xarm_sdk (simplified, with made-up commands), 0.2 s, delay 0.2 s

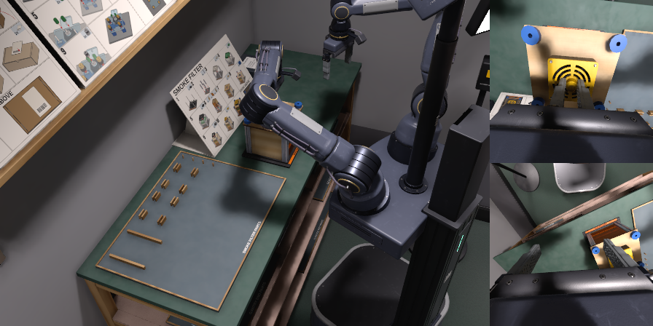R 362 -106 328, 0 0 -100, 0 100 0, 110. L 507 65 199, 0 0 -100, -34 94 0, 18. Base. Camera -480 1140 1345, 53 -49 -70, -72 -69 -7
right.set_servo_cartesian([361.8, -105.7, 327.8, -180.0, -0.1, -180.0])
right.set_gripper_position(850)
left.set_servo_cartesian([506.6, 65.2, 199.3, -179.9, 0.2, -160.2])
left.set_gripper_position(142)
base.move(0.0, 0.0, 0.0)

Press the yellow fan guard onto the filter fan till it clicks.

right.set_servo_cartesian([361.7, -105.7, 327.6, -180.0, -0.1, -180.0])
left.set_servo_cartesian([506.6, 65.4, 202.1, -179.9, 0.1, -160.2])
left.set_gripper_position(266)
base.move(-0.1, 0.0, 0.0)
